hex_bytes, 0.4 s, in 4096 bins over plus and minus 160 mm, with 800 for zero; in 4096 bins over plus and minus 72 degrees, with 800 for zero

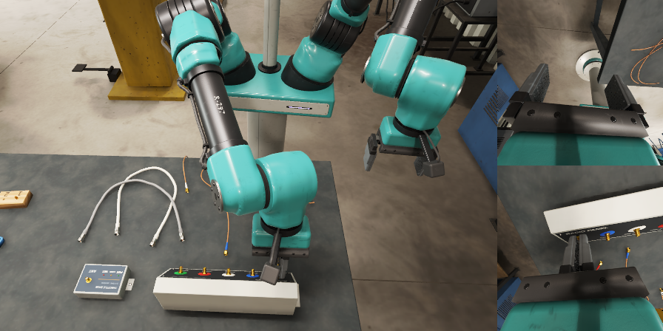R 47 548 249, -2 96 -29, -100 0 5, 3. L 299 484 444, 0 100 0, -99 0 14, 94. Camera 633, -1 74 67, 100 1 0

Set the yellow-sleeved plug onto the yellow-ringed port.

800800800800800800C8C800800800800800800000
